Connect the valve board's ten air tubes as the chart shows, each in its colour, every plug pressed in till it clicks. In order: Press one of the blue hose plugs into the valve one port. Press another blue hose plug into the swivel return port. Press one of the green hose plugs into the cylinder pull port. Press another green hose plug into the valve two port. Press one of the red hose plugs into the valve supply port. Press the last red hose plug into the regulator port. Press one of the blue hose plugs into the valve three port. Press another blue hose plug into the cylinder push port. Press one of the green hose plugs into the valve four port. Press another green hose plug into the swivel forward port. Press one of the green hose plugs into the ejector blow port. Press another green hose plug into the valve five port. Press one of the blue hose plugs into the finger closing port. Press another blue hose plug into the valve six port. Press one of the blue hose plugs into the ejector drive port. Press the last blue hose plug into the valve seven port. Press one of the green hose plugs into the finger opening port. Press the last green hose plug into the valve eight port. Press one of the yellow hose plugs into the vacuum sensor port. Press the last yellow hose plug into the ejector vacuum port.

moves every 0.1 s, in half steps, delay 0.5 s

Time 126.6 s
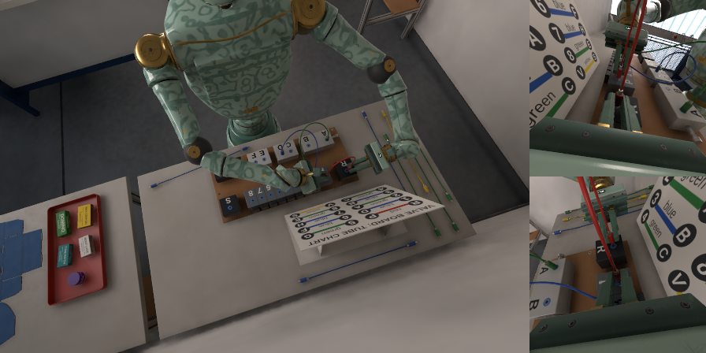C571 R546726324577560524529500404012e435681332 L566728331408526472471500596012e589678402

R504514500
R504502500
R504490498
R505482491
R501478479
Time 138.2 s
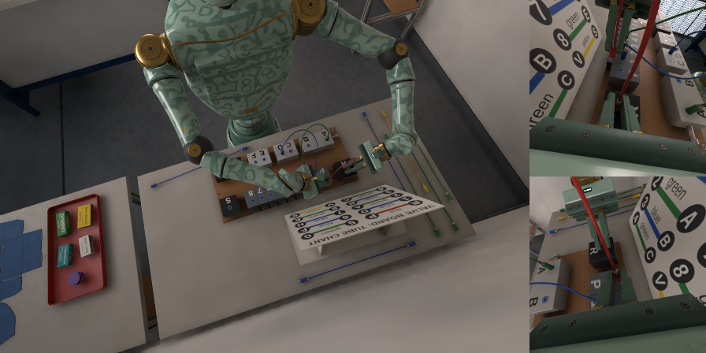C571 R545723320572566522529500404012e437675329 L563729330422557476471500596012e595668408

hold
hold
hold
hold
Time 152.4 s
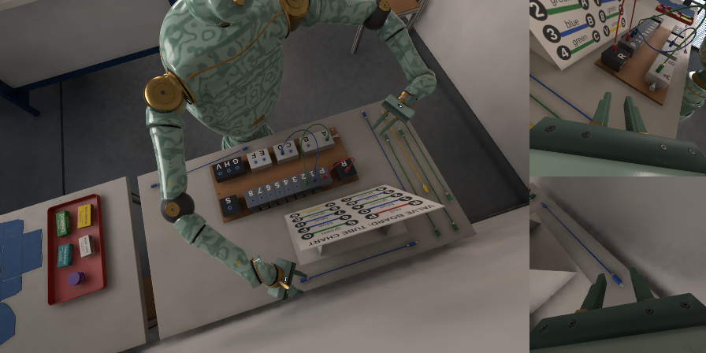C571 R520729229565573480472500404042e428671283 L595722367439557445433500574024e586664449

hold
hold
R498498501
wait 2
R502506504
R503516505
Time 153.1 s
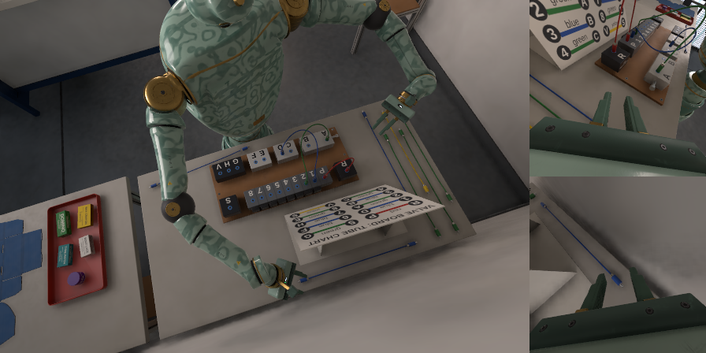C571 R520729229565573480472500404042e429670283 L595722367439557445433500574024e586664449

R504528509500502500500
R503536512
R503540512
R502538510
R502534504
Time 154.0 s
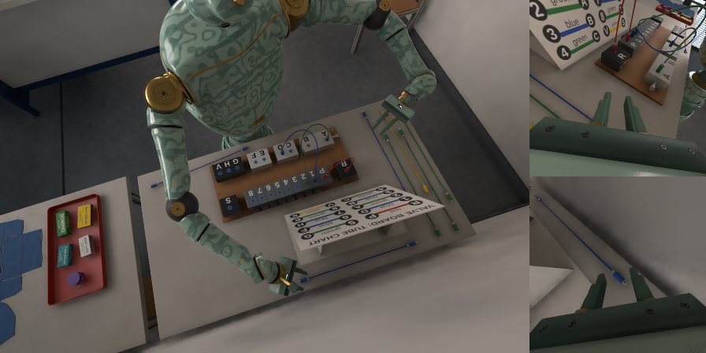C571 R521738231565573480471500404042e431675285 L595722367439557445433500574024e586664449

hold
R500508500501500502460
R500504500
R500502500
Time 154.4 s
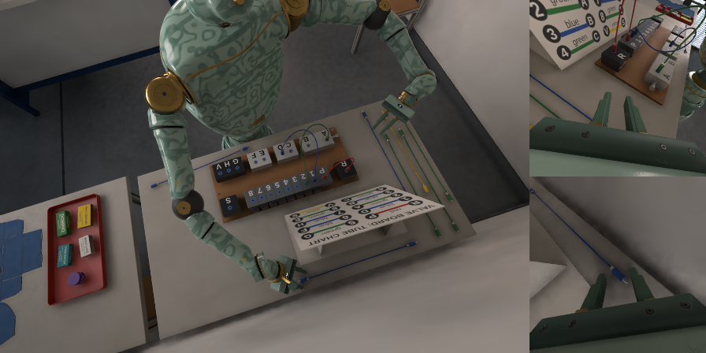C571 R521742232566573480471500404042e433678286 L595722367439557445433500574024e586664449

R501502502
hold
hold
hold
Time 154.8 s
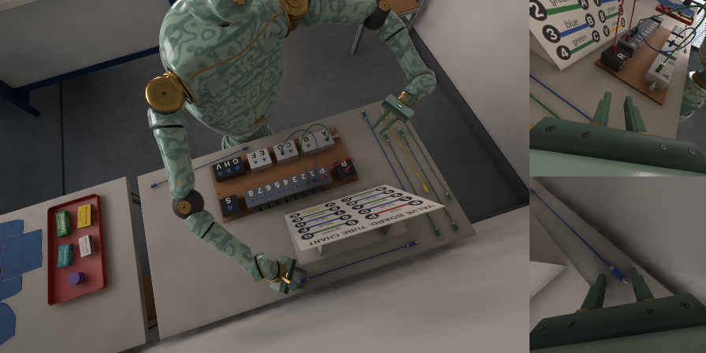C571 R521742232566573480471500404021e433678286 L595722367439557445433500574024e586664449

hold
R501498502
R501492502
R498480501
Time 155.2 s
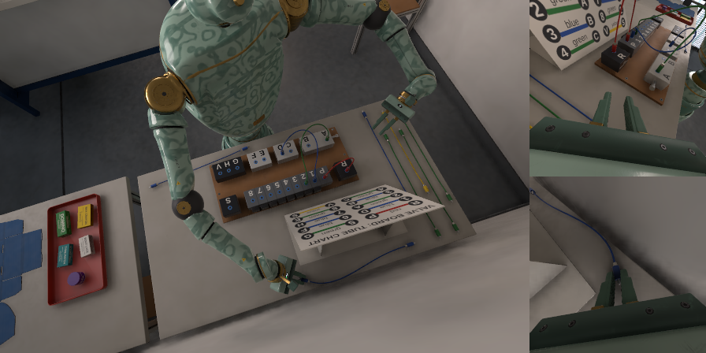C571 R521742232565573480471500404012e433678286 L595722367439557445433500574024e586664449

R493470499
R482468500500498500500
R469468499502496499500
R450472497502492499500
R437478497500488500500
R427482499500488500500
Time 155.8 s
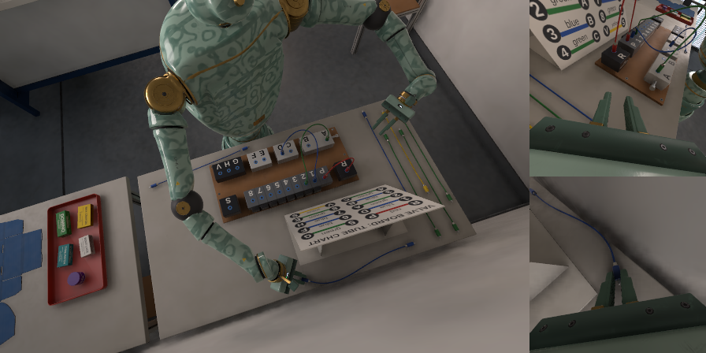C571 R521740232565573480471500404012e431676285 L595722367439557445433500574024e586664449

R422482499502488499500
R420482498502488499500
R420484498502486499500
R421484498502486499500
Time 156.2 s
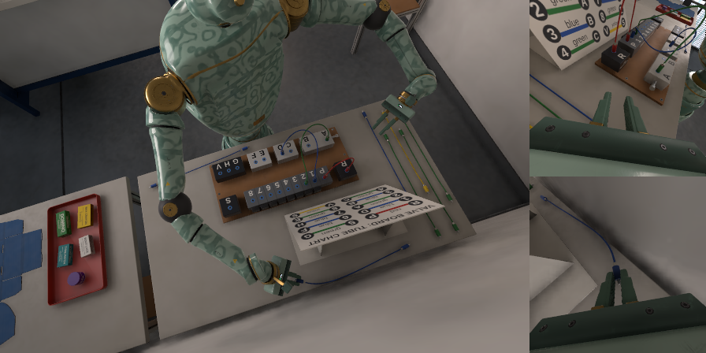C571 R513734231566573483474500403012e420672283 L595722367439557445433500574024e586664449

R423484497502488499500
R428484499500488500500
R440488500500490500500
R458492500500494500500
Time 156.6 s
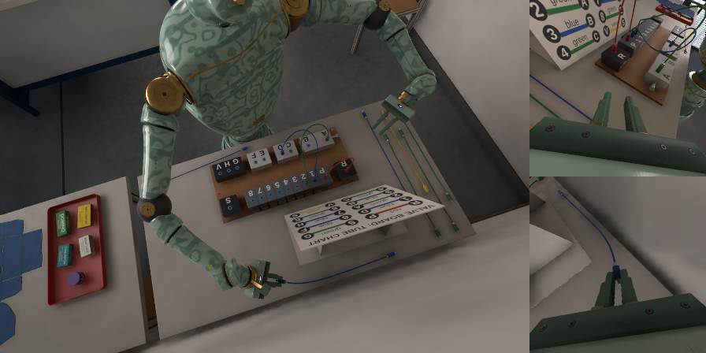C571 R497730231567573488483500401012e406670284 L595722367439557445433500574024e586664449

R475494499500496500500
R488496499
hold
R498500501
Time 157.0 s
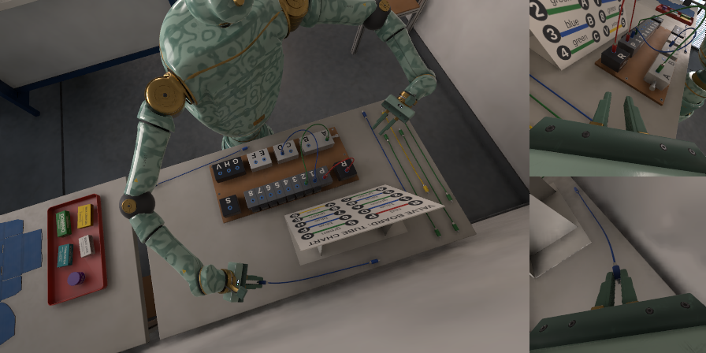C571 R481727230568573494492500400012e397667285 L595722367439557445433500574024e586664449

hold
B500499500
B498494500
B493485500
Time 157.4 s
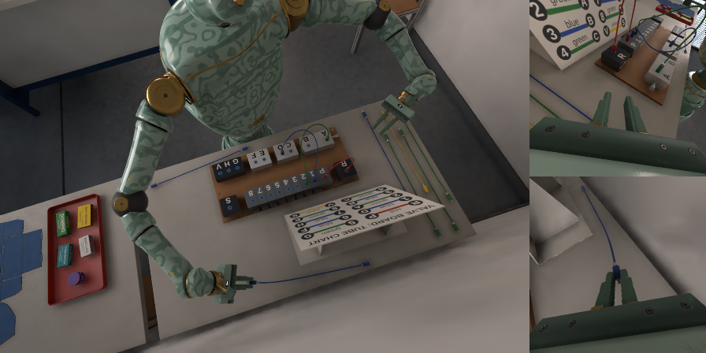C571 R476726230568573496494500400012e395666286 L595722367439557445433500574024e586664449

B489474500
B485466499
B484463499
B484464499
B486468499
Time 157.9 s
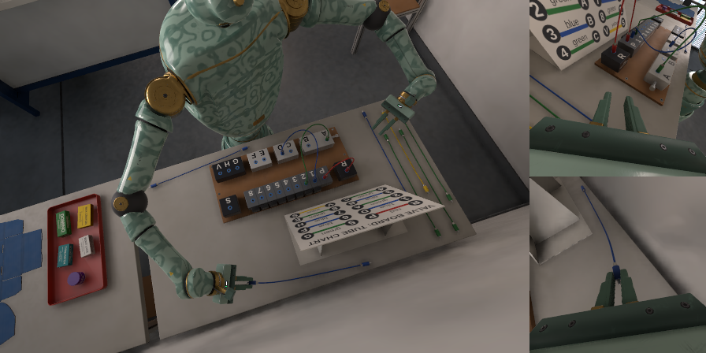C571 R475726229568574496494500400012e392666285 L594722366439557445433500574024e583664448

B489476499
B494485500
hold
hold
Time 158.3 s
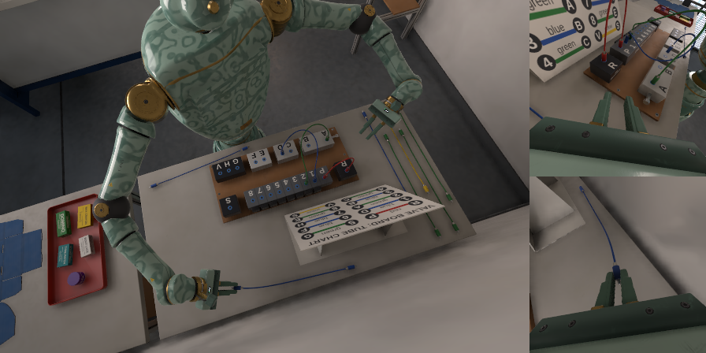C571 R459726224568573496494500400012e376666280 L578722361439557445433500575024e568664443

hold
hold
hold
hold
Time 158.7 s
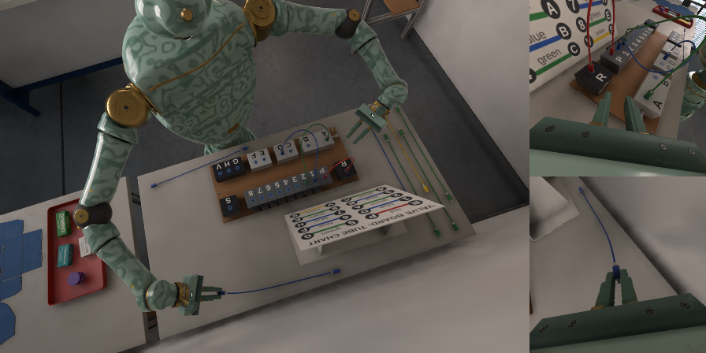C571 R450726221568573496494500400012e369666277 L569722358439557445433500575024e561664440

hold
hold
hold
R489500501
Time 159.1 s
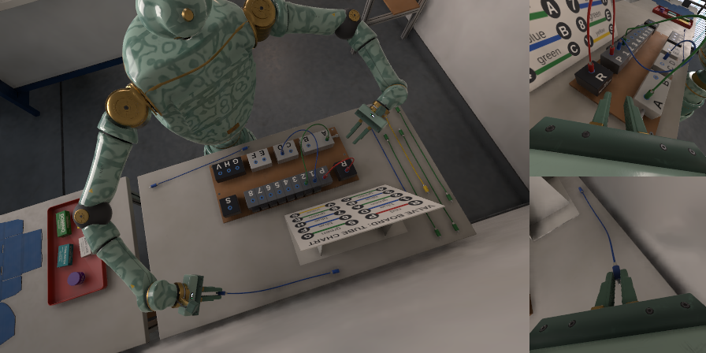C571 R450726221568573496494500400012e369666277 L569722358439557445433500575024e561664440

R475500499
R454502497
R437502497
R417506497
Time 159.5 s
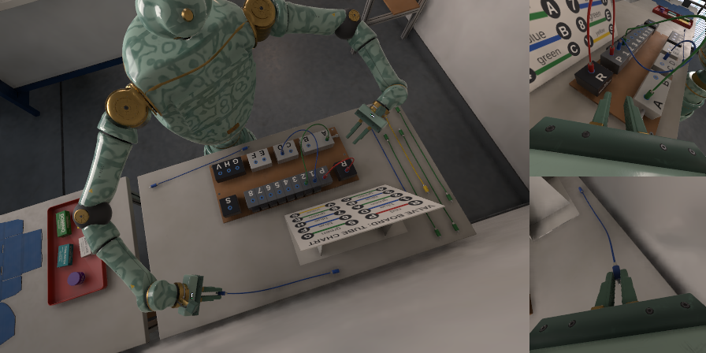C571 R450726221568573496494500400012e369666277 L570722358439557445433500575024e561664440

R405508496
R400512494
R400512494499500498500
R405514496
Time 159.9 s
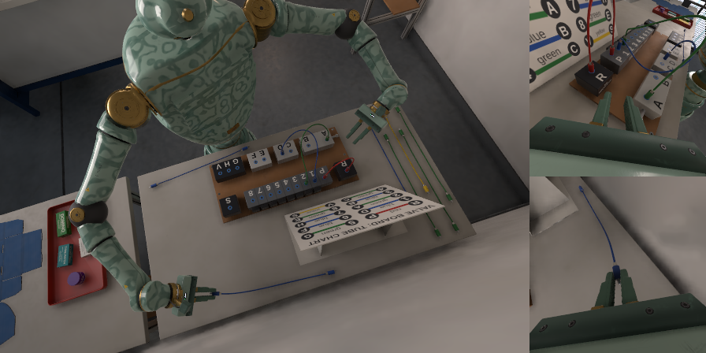C571 R441727220568573496494500400012e364665279 L570722358439557445434500575024e561664440

R413516495
R432516497
R453516498
R473512499
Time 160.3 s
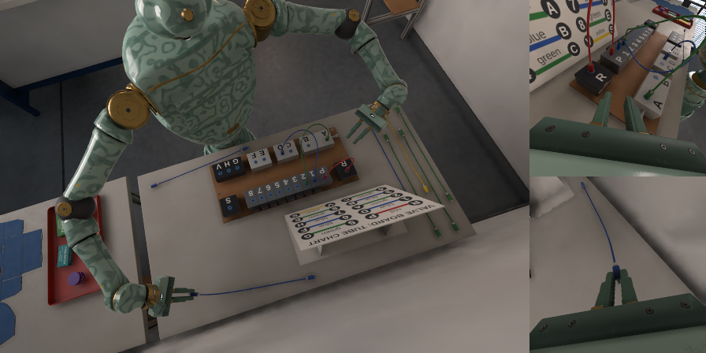C571 R421730219568573495494500400012e355663283 L570722358439557445433500575024e561664440

R489510501
hold
R498502501
hold
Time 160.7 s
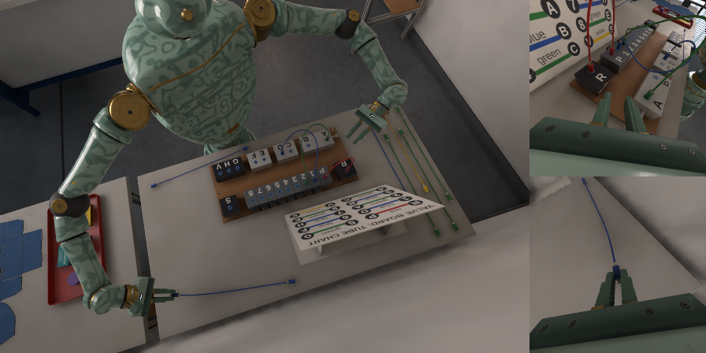C571 R406733218568573495494500400012e353663285 L570722358439557445433500575024e561664440

hold
R500498500
hold
L500498500
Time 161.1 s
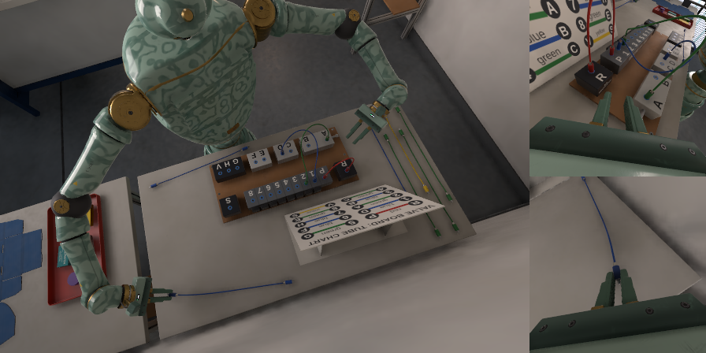C571 R404735218568573496494500400012e353664285 L570722358439557445434500575024e561664440

R502498504 L500490500
R502498508 L498478501
R504496518 L499454503
R508494525499498498500 L500432504
R510492535 L500414509
R513492541 L500402513
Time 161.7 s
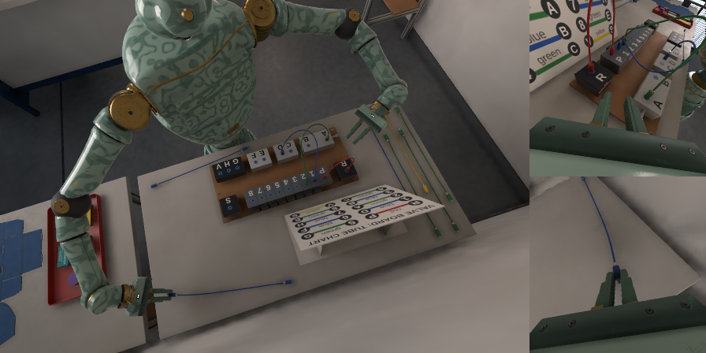C571 R404735218568573495494500400012e353664285 L570721358439557445434500575024e561664440

R513490545 L499398521
R513490547 L497398526
R515490550 L498400532
R518488556 L497404537
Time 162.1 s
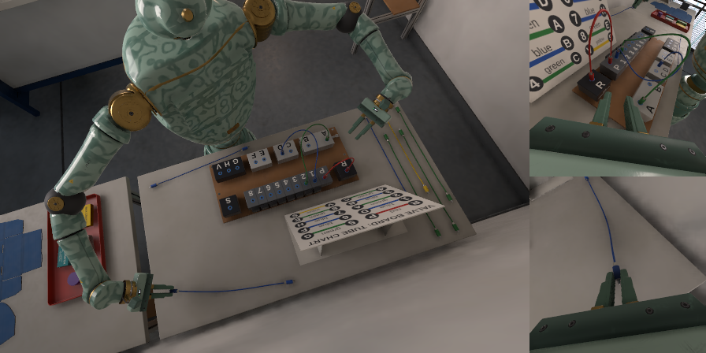C571 R406734223569573495494499400012e349660287 L570708359439557445433500575024e561658445

R519486564500498500500 L496410544
R523484571 L495424551
R524484577 L496446557
R525484581502498499500 L497466559
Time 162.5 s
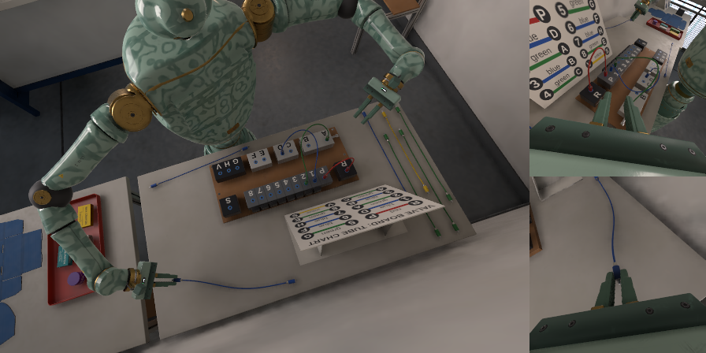C571 R409732233569573495494499400012e343653290 L569687364439557445433500574024e560651453

R525486577 L496482557
R522488565 L495494551
R516490548500498500500 L496498537
R509492529 L498500523
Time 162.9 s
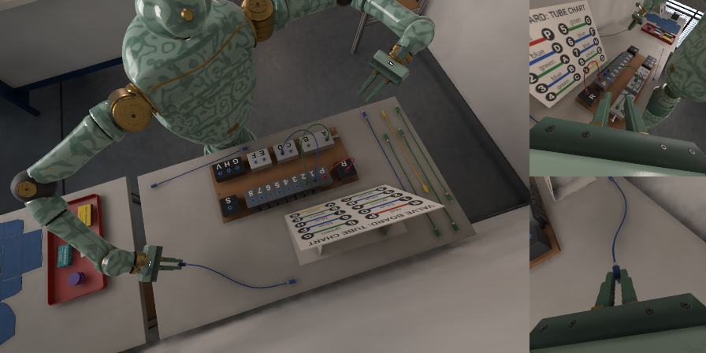C571 R414729248568573495495499400012e339644293 L569671374439557445433500574024e557646461

R504496514
L499500503
hold
hold
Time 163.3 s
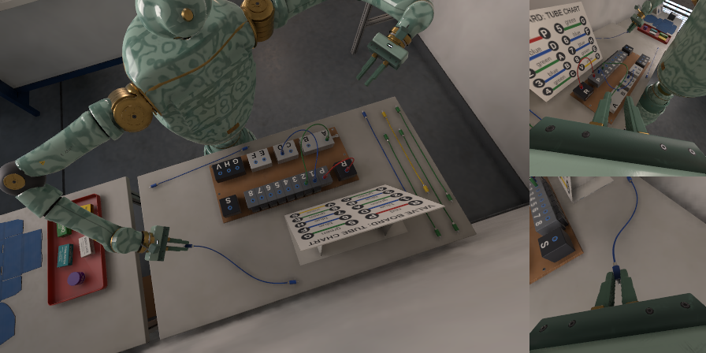C571 R418727262569573496495499400012e337638296 L568669385439557445433500574024e553645469

hold
hold
B500504493
B501510481
B503517468
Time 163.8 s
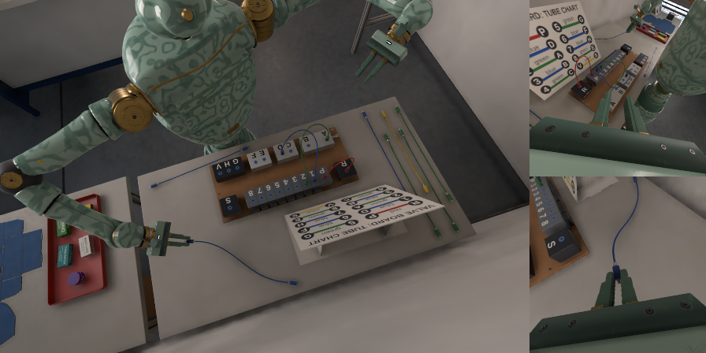C571 R419726263569573497496499400012e337637296 L568669386439557445434500575024e552645469

B504524457
B505531445
B507535436
B508538430
B508541425
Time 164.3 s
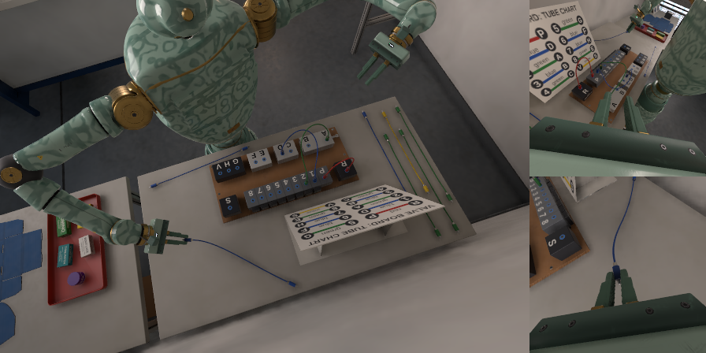C571 R415726266569572493491499400012e335637303 L570669382436557449437500578024e559645465

B508542423
B508542423
B508541426
B507538431
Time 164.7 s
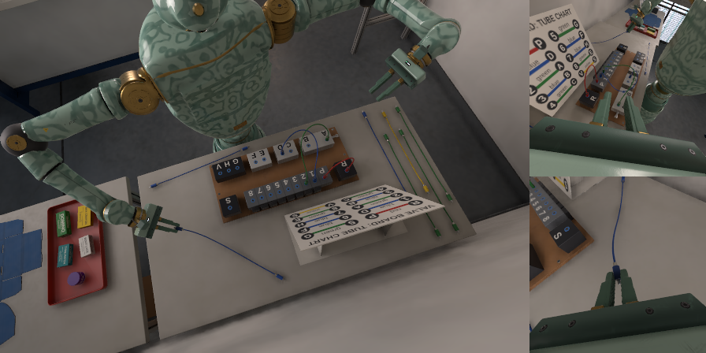C571 R404726279566573481473499404012e332637329 L577669364428557461453500588024e582645448

B506533440
B505528449
B503521462
B502514474
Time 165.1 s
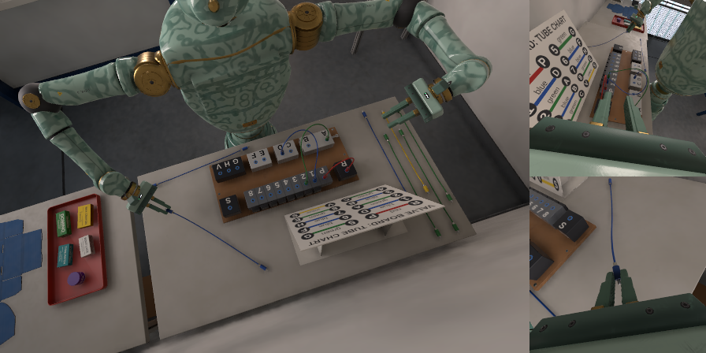C571 R393726296560573467452499412012e335637361 L581669340421557478474500596024e604645421

B501507488
hold
hold
hold
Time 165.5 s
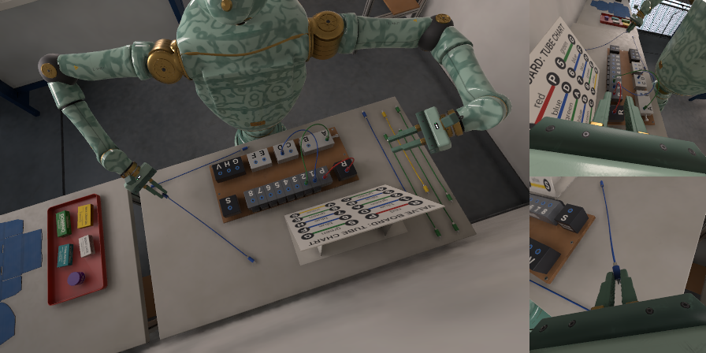C571 R389726309554573458439499421012e341637382 L581669324418557491489500599024e616645401

hold
R499504503
R498512505
R496520506500502500500
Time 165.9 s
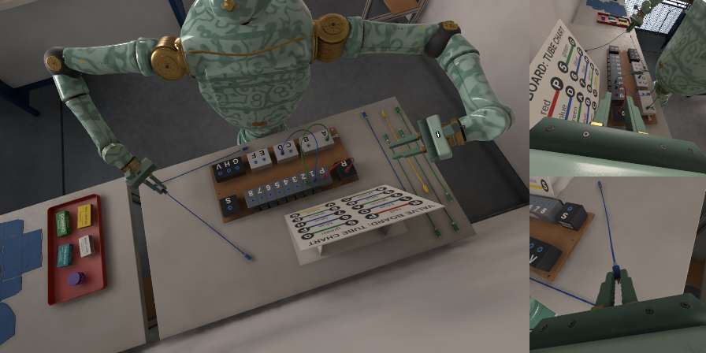C571 R388726311553573457438499422012e342637385 L581669322418557492491500600024e618645398

R494526507
R494528507501502502500
R496528506
R498520505
R499510503
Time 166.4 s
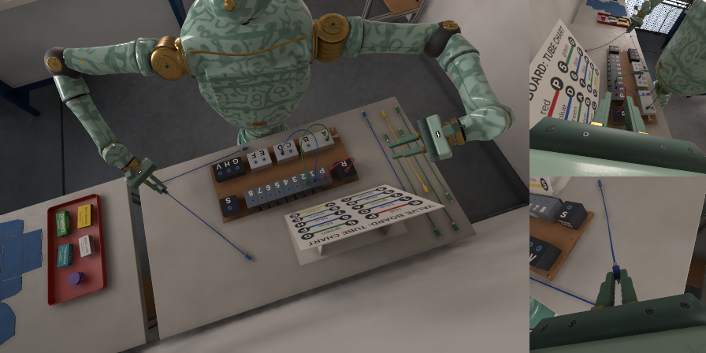C571 R388728311553573457438499422012e342639385 L581669322418557492491500600024e618645398

R498504501
hold
hold
hold
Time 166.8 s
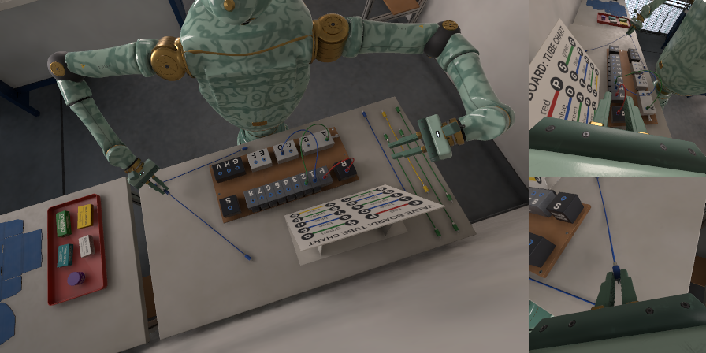C571 R387734312552573456437499423012e342642384 L581669322418557492491500600024e618645398

R500504500
R501510502502502499500
R501516502
R501520502
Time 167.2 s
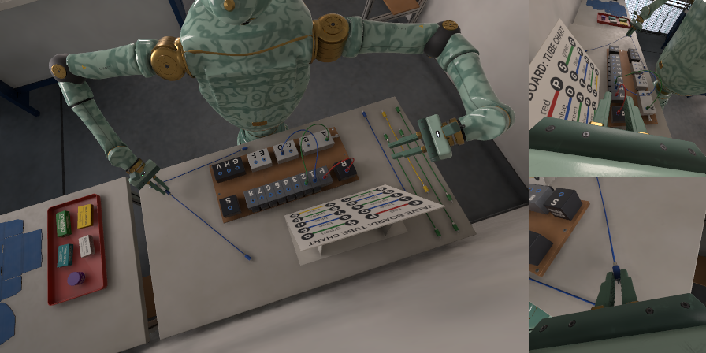C571 R387735313552573456437499423012e341642384 L581669322418557492491500600024e618645398

R501524502
R498524501
R498518501
R501512502
R499506503
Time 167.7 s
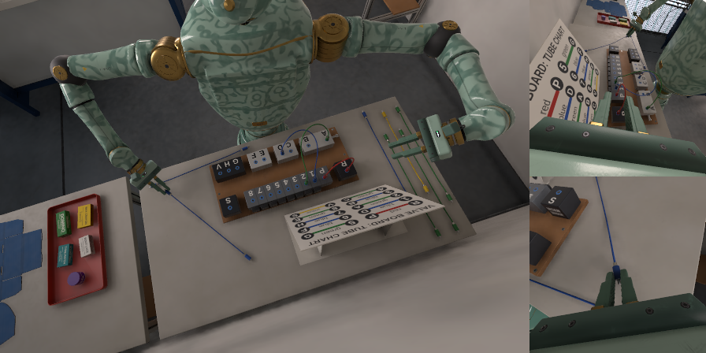C571 R387737313552573457436500423012e342644383 L581669322418557492491500600024e618645398

hold
R500500500
hold
hold
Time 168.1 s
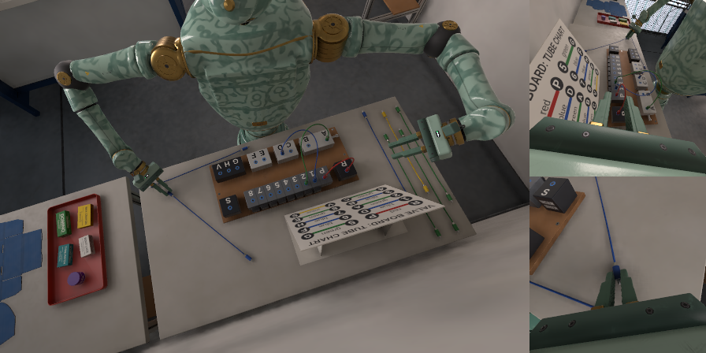C571 R387742313552573457436500423012e342648382 L581669322418557492491500600024e618645398

hold
hold
hold
R499500503
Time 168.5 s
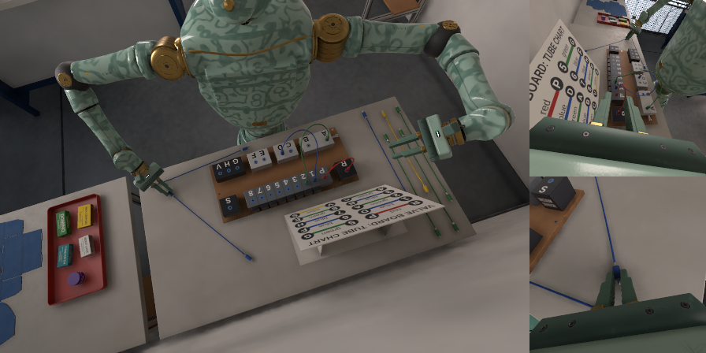C571 R387742313552573457436500423012e342648382 L581669322418557492491500600024e618645398

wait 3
R500498500499500498512
hold
R500500500
hold
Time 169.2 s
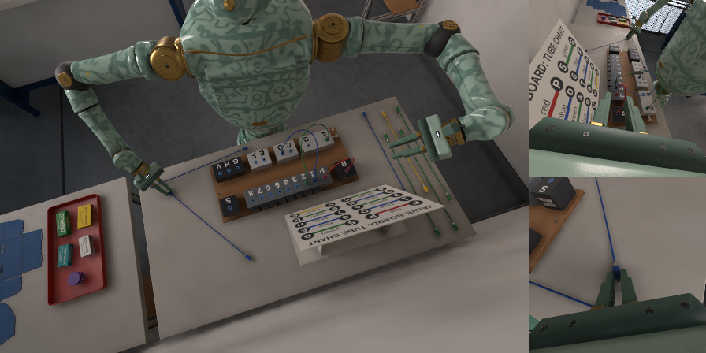C571 R387743313552573457436500423012e342648382 L581669322418557492491500600024e618645398

hold
R500498500
R500492500
R500484500
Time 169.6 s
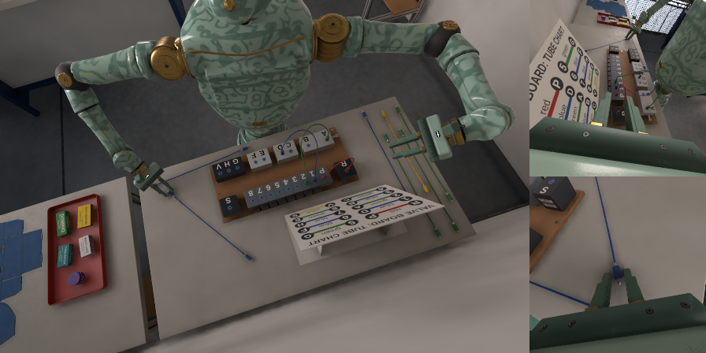C571 R387743313553573456436500423024e342648382 L581669322418557492491500600024e618645398

R503476501 L497500499499500498500
R504468500502498499500 L493500494498500496500
R517466499506496493500 L483498484494500487500
R530470497512494488500 L470498470491502477500
R547476496519490484500 L456498454488504466500
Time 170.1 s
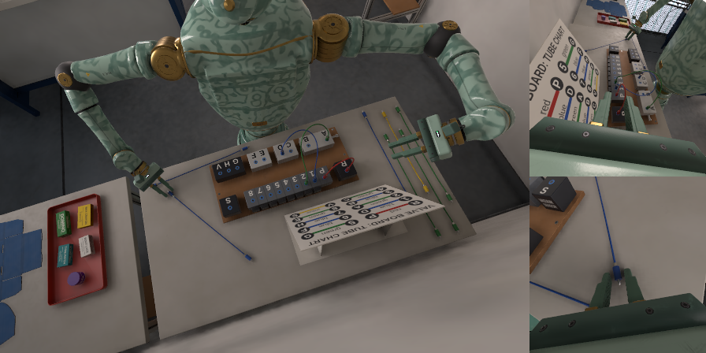C571 R387742313553573456436501423024e342647382 L581669322418557492491500600024e618645398

R561486493525484483500 L442498439485504454500
R567492492531480485500 L434498432481506447500
R566494495534480493500 L433496428482508444500
R564494496534478502500 L434494427484508443500
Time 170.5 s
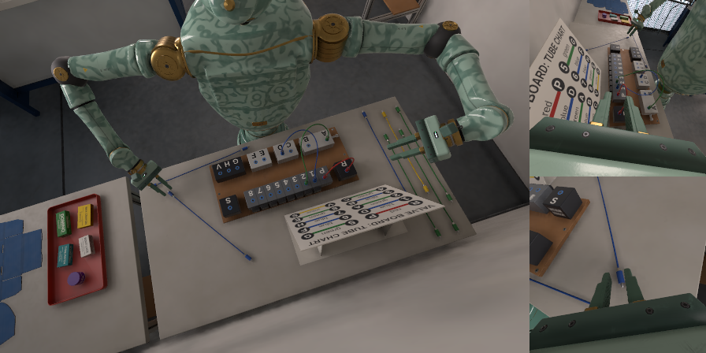C571 R389735313556572459437504422024e342644383 L579669319422562491491503600024e617645395

R564494496536476510500 L435492429484508443500
R560496496536476520500 L436492431487510444500
R552498497532476529500 L440492435491510449500
R547496497529476537500 L445492440494508450500
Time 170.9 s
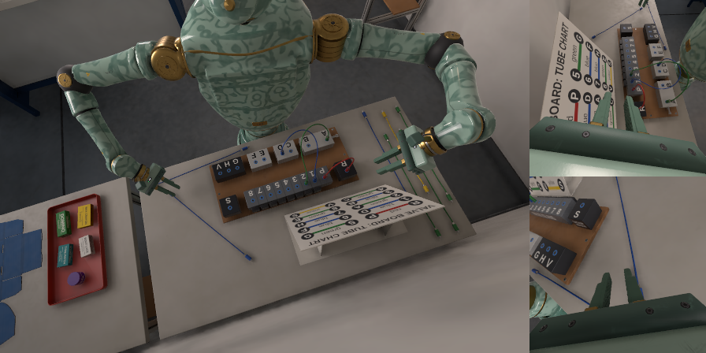C571 R402732312567572481449526418024e343654377 L566669306447583486499516599024e614642379

R543496497524478542500 L449492444495508452500
R538496495518478547500 L453490447496508455500
R533498495512480549500 L457490452499508461500
R531496494508482554500 L459490455500506462500
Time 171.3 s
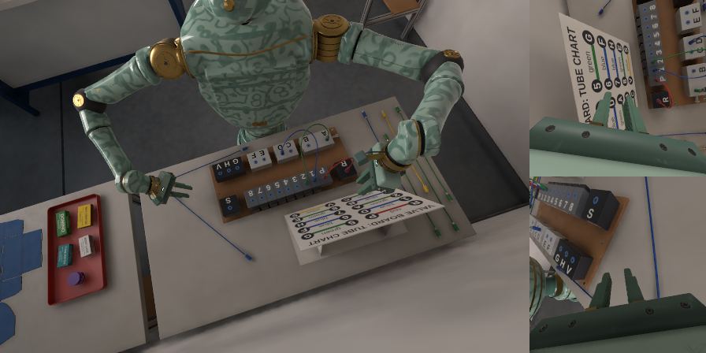C571 R415732311560579511458543420024e350667363 L553667291482596480513523596024e601634357

R528496493503482554500 L461492459500506462500
R525494492497484555500 L461490459501506464500
R524494491493486554500 L463490460502506466500
R523494489489488552500 L464490462502506468500
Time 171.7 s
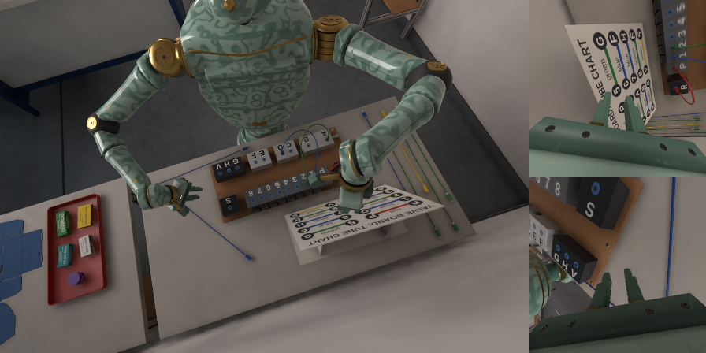C571 R424731310530590531457542420024e363670345 L542665279513597477526519595024e582623342

R520494491487490546500 L469492468503504470500
R514494493488492535500 L477492475502504477500
R512494497491494522500e544478477 L484494485500502487500
R506496499494496512500e524482486 L492496493499502494500
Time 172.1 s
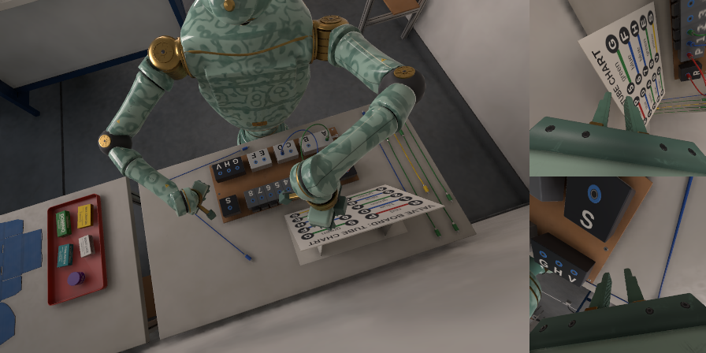C571 R429730308490594533453525415024e379666329 L533664270537590477534510594024e561617334

R504498498
hold
R500500500500500500500
hold
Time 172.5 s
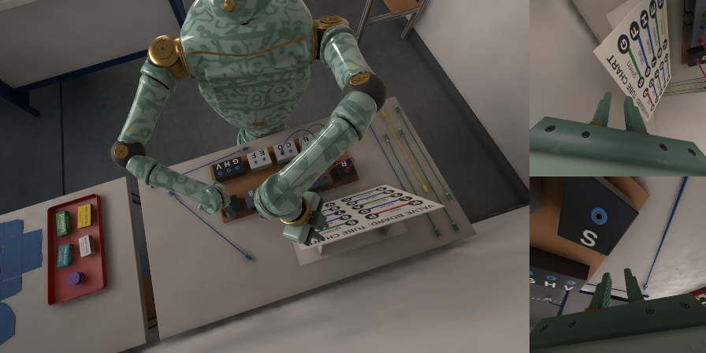C571 R433730306460589523454503411024e392661321 L527662263553582478538501593024e544616331

B501497495
B503488481
B506475464
B509464449
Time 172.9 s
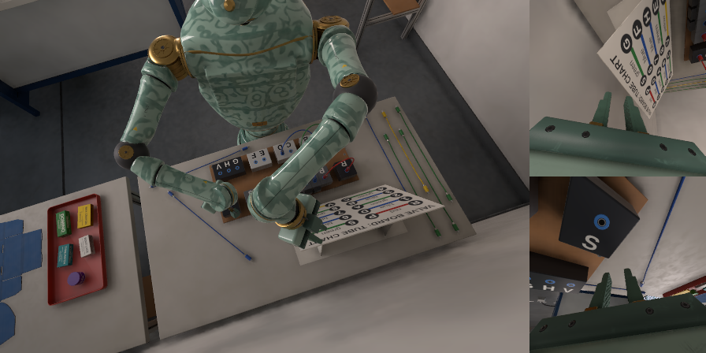C571 R434729305457588521455500411024e394660320 L527662263554581477538500592024e543617331

L487498500 B510459442
B509461444
B507468453
B505479469
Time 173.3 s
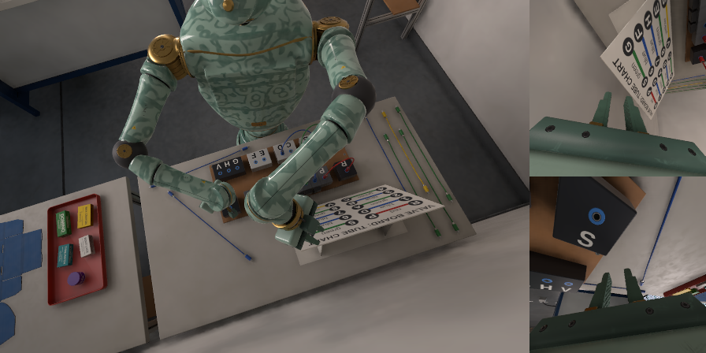C571 R428729306457587523452499412024e384660323 L519662260553581475542501591024e533617326

R505496502
hold
hold
L501498502500500500500
